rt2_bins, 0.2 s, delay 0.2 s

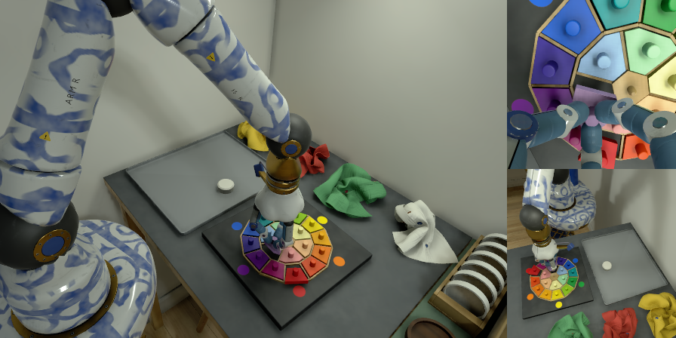R 379 -216 63, 1 -1 -100, 48 -88 1, 7, tips 0 -11 146, 10 6 146, -10 6 146. Base. Camera -47 -406 611, 67 40 -62, 55 -83 6

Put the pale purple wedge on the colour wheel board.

0 127 129 121 128 128 128 255 128 128 128 128 128 128 128 128 128 128 128 128
